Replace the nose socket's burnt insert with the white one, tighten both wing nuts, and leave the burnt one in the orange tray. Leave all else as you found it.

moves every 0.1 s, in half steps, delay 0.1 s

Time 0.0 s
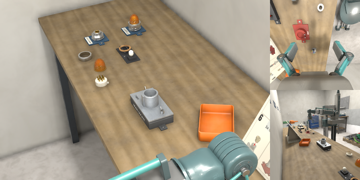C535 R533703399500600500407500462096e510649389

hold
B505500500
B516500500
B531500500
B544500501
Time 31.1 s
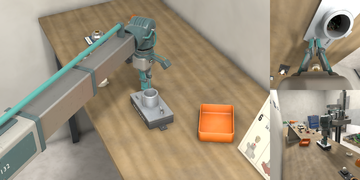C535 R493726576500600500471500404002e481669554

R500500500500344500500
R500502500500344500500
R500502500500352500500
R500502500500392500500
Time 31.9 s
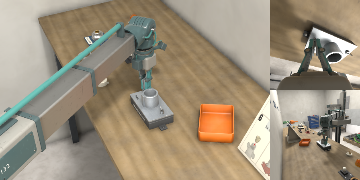C535 R492726576500600500575500434002e480669554

hold
R500502500500500500514
hold
R500502500500502500500
R500500500500512500500
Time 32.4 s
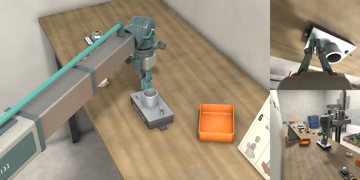C535 R492726576500600500575500434012e480669554

R500488500500552500500
R500476500500600500500
R500478500500634500500
R500486500500650500500
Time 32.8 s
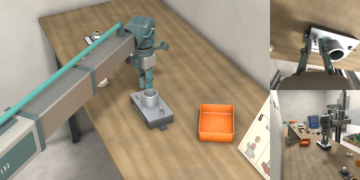C535 R492724576500600500549500413020e481666554

R500494500500654500500
R500498500500656500500
R500500500500656500500
R500500500500658500500
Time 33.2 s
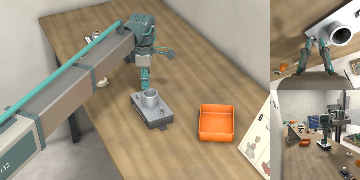C535 R492723576500600500454500411020e481666554

R500500500500658500500
R500500500500658500500
R500500500500658500500
R500502500500648500500
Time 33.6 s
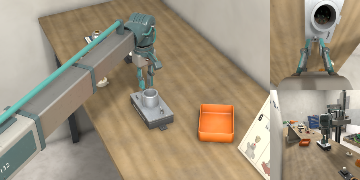C535 R492723576500600500402500481020e480666554

R500512500500606500500
R500522500500560500500
R500520500
hold
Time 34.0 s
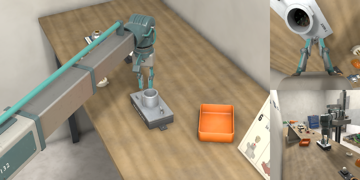C535 R492725575500600500404500527020e480668554

R500504500
R500502500
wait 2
R500500500500498500480
hold
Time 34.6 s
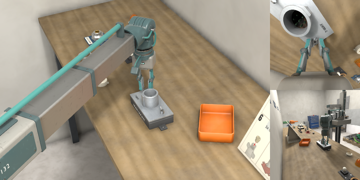C535 R492726576500600500404500528020e480669554

R500500500500496500500
R500500500500486500500
R500500500500446500500
R500498500500400500500
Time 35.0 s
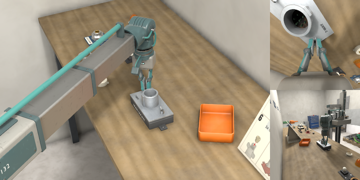C535 R492726576500600500402500519003e480669554

R500496500500368500500
R500496500500360500500
R500496500500396500500
R500496500500442500500
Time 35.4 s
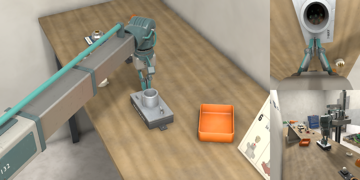C535 R492726576500600500411500455002e480668554

hold
hold
R500500500500498500500
hold
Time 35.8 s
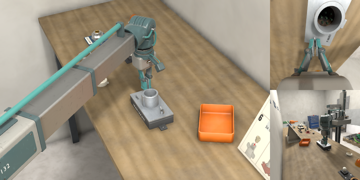C535 R492726576500600500419500441002e481668554

hold
R500482500
R499468503
R491470522
R482488544
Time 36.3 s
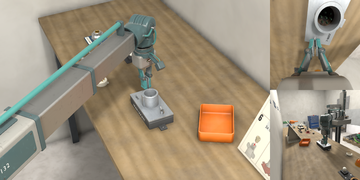C535 R492722576500600500419500441002e480665554

R473524569
R468552579
R471568569
R478570552
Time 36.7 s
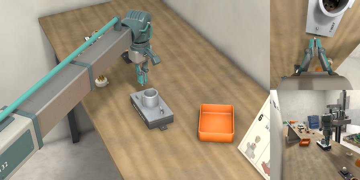C535 R488727586500600500419500441002e477670566

R487562530
R493548515
R498528505
hold
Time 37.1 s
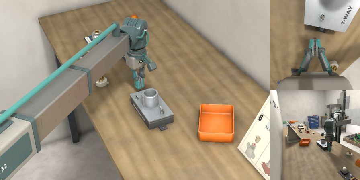C535 R486736592500600500419500441002e475678569

hold
hold
R500502500500500500514
hold
hold
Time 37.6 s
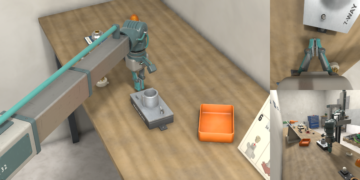C535 R486737592500600500419500441007e475678569

hold
hold
hold
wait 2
R502490499
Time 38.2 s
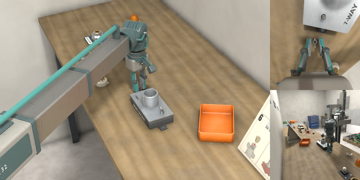C535 R486737592500600500419500441020e475678569

R502472499
R502452495500502500500
R504436486500508500500
R509432476500534500500
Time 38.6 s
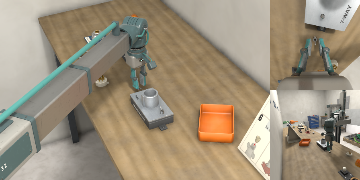C535 R486731591500600500418500442020e475673568

R514438466500576500500
R518450456500612500500
R520458449500634500500
R524462441498642501500
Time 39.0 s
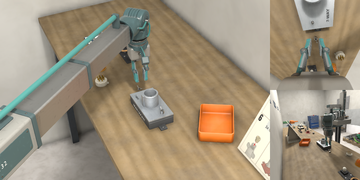C535 R489721583500600500400500502020e477664562

R526466436498644501500
R531472430500644500500
R530476426500644500500
R531480424500644500500
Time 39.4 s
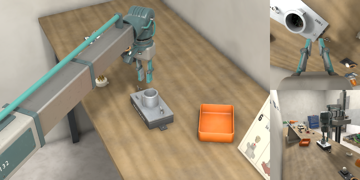C535 R494716572500600500433500575020e481660551

R533486423500644500500
R531492424500644500500
R531496426500646500500
R528502429500646500500
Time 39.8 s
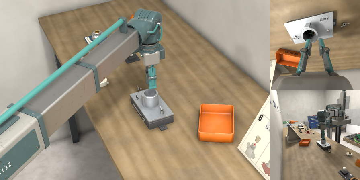C535 R499714559500600500510500600020e485658539

R528508433500644500500
R525516438500644500500
R522522446500644500500
R518532456500622500500
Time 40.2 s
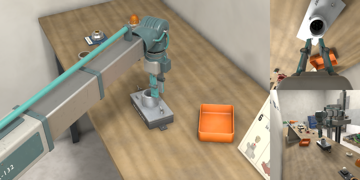C535 R503717550500600500573500568020e489660529

R514544466500580500500
R509552476500542500500
R506552485
R502540493
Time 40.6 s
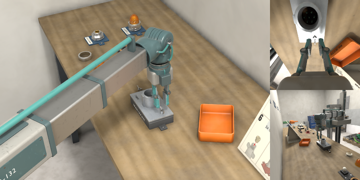C535 R505725545500600500593500538020e490667525

R502524499
R500510500
hold
hold
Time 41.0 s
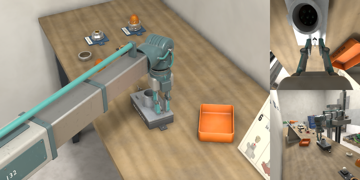C535 R505727545500600500593500537020e490669525

R500500500500498500480
hold
R500500500500496500500
R500500500500488500500
R500500500500450500500
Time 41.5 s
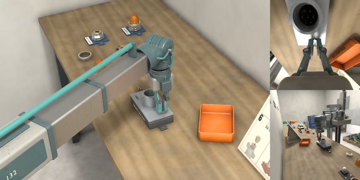C535 R505727545500600500592500540003e490669525

R500500500500406500500
R500500500500374500500
R500500500500360500500
R500500500500356500500
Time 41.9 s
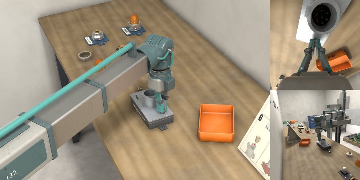C535 R505727545500600500553500585002e490669525

R500500500500354500500
R500500500500354500500
R500500500500352500500
R500500500500352500500
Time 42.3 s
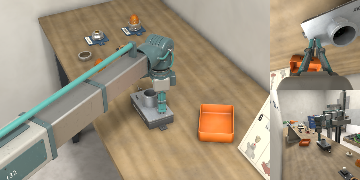C535 R505727545500600500462500593002e490669525

R500500500500354500500
R500500500500354500500
R500500500500354500500
R500500500500354500500
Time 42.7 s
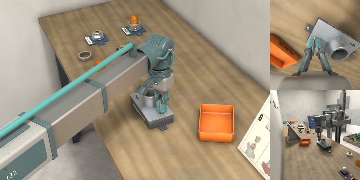C535 R505727545500600500410500544002e490669525

R500500500500354500500
R500500500500352500500
R500500500500352500500
R500500500500352500500
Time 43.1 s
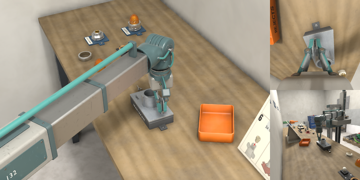C535 R505727545500600500412500453002e490669525

R500500500500354500500
R500500500500354500500
R500500500502354499500
R500500500502354499500
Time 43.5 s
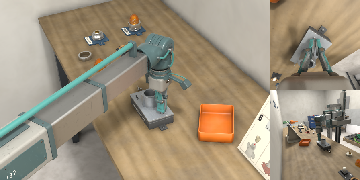C535 R505727545500600500466500406002e490669525

R500500500500354500500
R500500500500354500500
R500500500500360500500
R500500500500400500500
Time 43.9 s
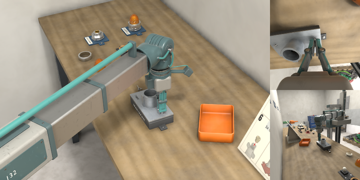C535 R505727545500600500553500415002e490669525

R500500500500444500500
hold
hold
hold
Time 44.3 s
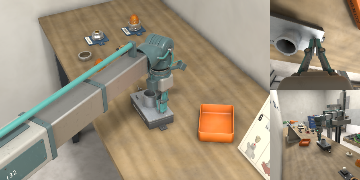C535 R505727545500600500566500425002e490669525

hold
R500500500500500500514
hold
R500500500500502500500
R500498500500510500500
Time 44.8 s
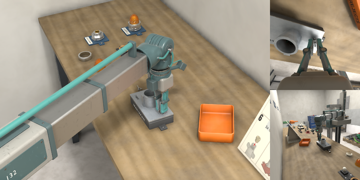C535 R505727545500600500565500424020e490669525

R500488500500552500500
R500478500500598500500
R500478500500634500500
R500486500500650500500
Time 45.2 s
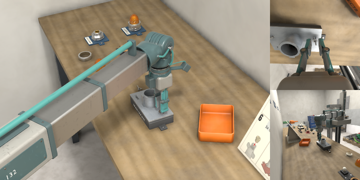C535 R505724545500600500517500401020e490667525

R500494500500656500500
R500498500500656500500
R500500500500656500500
R500500500500656500500
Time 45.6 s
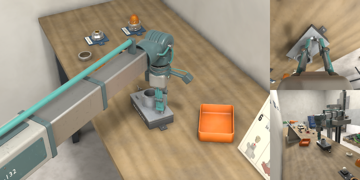C535 R505724545500600500443500418020e490666525

R500500500500658500500
R500500500500658500500
R500500500500658500500
R500500500500656500500
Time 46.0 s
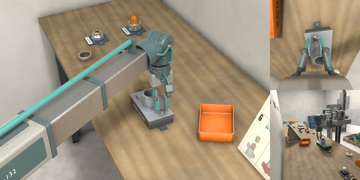C535 R505724545500600500400500505020e490666525

R500500500500656500500
R500500500500658500500
R500500500500658500500
R500500500500658500500
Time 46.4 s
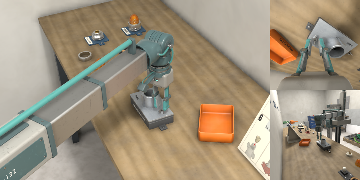C535 R505724545500600500442500581020e490666525

R500500500500656500500
R500500500500656500500
R500500500500656500500
R500500500500658500500
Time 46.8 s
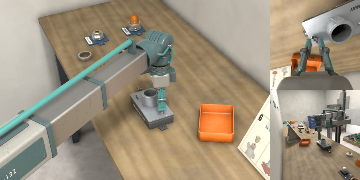C535 R505724545500600500527500596020e490666525

R500500500500658500500
R500500500500658500500
R500500500500658500500
R500500500500658500500
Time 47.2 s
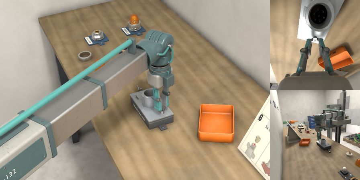C535 R505724545500600500587500549020e490666525

R500500500500656500500
R500502500500648500500
R500512500500608500500
R500522500
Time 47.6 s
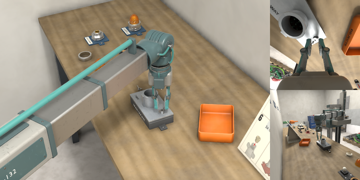C535 R505724545500600500595500469020e490667525

R500520500
hold
hold
R500502500
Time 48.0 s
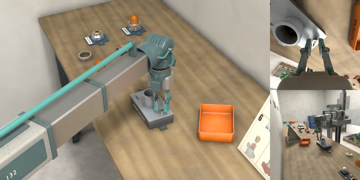C535 R505727545500600500592500460020e490669525

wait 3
R500500500500500500480
R500500500500498500500
R500500500500496500500
R500500500500488500500
R500500500500448500500
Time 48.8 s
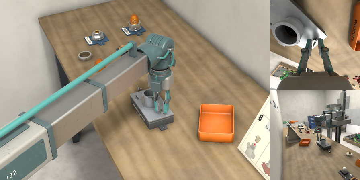C535 R505727545500600500592500461008e490669525

R500500500500400500500
R500500500500366500500
R500500500500350500500
R500500500500346500500
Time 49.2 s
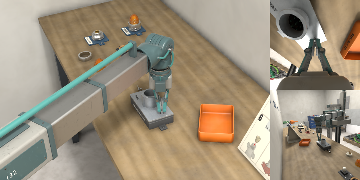C535 R505727545500600500597500526002e490669525

R500500500500344500500
R500500500500342500500
R500500500500342500500
R500500500500342500500
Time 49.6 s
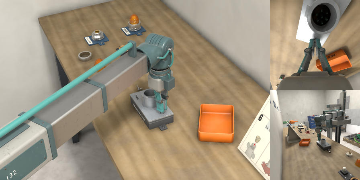C535 R505727545500600500551500586002e490669525

R500500500500344500500
R500500500500344500500
R500500500500344500500
R500500500500342500500
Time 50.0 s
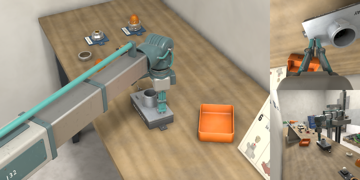C535 R505727545500600500454500589002e490669525

R500500500500342500500
R500500500500342500500
R500500500500344500500
R500500500500344500500
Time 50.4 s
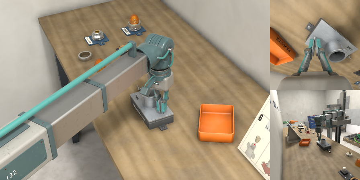C535 R505727545500600500402500520002e490669525

R500500500500344500500
R500500500500342500500
R500500500500342500500
R500500500500342500500
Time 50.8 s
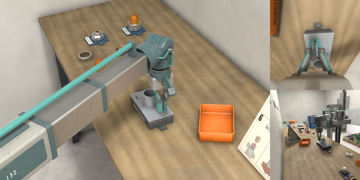C535 R505727545500600500417500445002e490669525

R500500500500344500500
R500500500500344500500
R500500500500344500500
R500500500500342500500
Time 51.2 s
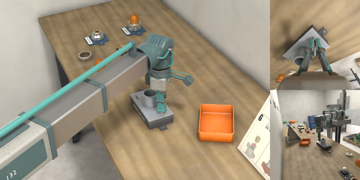C535 R505727545500600500502500400002e490669525

R500500500500350500500
R500500500500392500500
hold
hold
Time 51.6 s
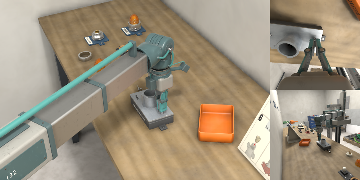C535 R505727545500600500564500423002e490669525

R500500500500492500500
hold
hold
hold
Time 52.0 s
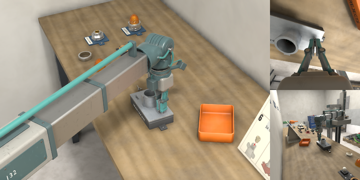C535 R505727545500600500566500425002e490669525

R500500500500502500514
hold
hold
R500498500500510500500
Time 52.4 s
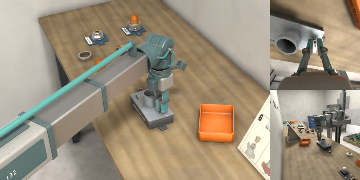C535 R505727545500600500565500424020e490669525

R500488500500552500500
R500478500500598500500
R500478500500634500500
R500486500500650500500
